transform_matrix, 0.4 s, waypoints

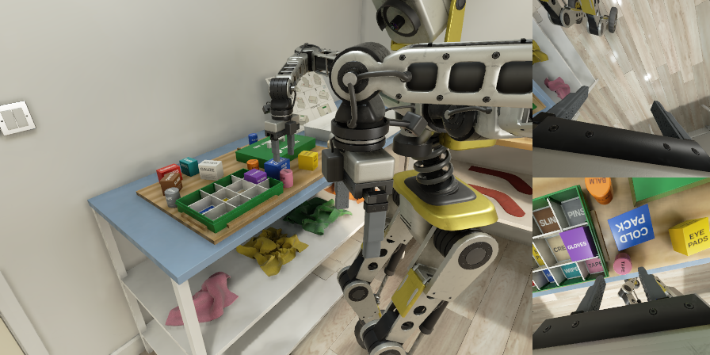R 331 -232 128, 1 -1 -100, -77 -64 -1, 58. L 304 343 247, 0 0 -100, 0 100 0, 110. Base. Camera 447 717 519, -5 -90 -44, -99 10 -9
right matrix: 0.644 -0.765 0.015 0.331 -0.765 -0.644 -0.010 -0.232 0.017 -0.005 -1.000 0.128; gripper: 0.058
left matrix: -1.000 -0.001 0.000 0.304 -0.001 1.000 0.000 0.343 0.000 0.000 -1.000 0.247; gripper: 0.110
base: 0.000 0.000 0.000

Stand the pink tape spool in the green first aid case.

right matrix: 0.644 -0.765 -0.001 0.326 -0.765 -0.644 -0.002 -0.232 0.001 0.001 -1.000 0.064
left matrix: -1.000 -0.001 0.000 0.305 -0.001 1.000 0.000 0.343 0.000 0.000 -1.000 0.247
